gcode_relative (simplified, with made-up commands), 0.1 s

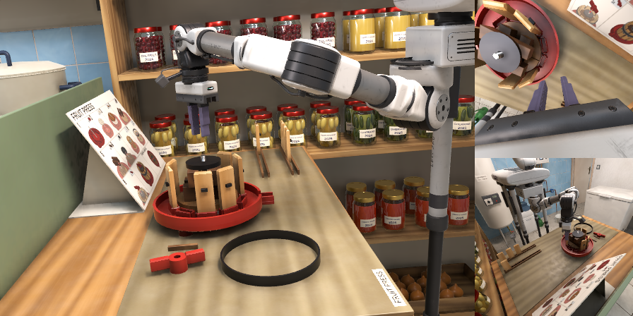R 752 -81 189, 0 1 -100, 65 -76 0, 28. Base. Camera 669 1052 432, 0 -96 -27, -100 2 -8

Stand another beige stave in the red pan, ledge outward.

G91 G1 X-13.5 Y-18.7 Z-0.5 A0.0 B0.1 C-8.1 S27.9
